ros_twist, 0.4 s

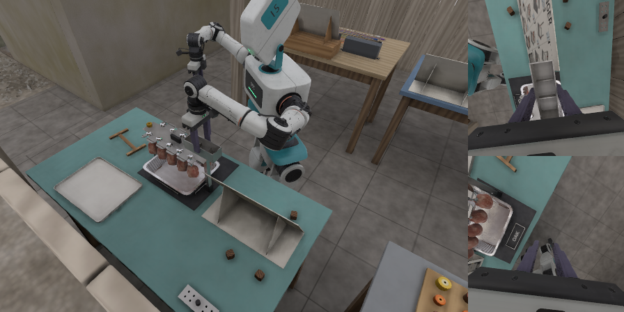R 340 -270 300, 0 0 -100, -57 -82 0, 39. L 444 223 352, 0 0 -100, 82 58 0, 54. Base. Camera 582 1033 1091, -22 -68 -70, -95 32 -1

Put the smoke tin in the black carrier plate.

right_twist: {linear: {x: 0.000, y: 0.000, z: 0.000}, angular: {x: 0.00, y: 0.00, z: 0.00}}
right_gripper: {position: 0.039}
left_twist: {linear: {x: -0.028, y: -0.133, z: 0.001}, angular: {x: 0.00, y: 0.00, z: 0.00}}
left_gripper: {position: 0.044}
cmd_vel: {linear: {x: 0.000, y: 0.000}, angular: {z: 0.000}}
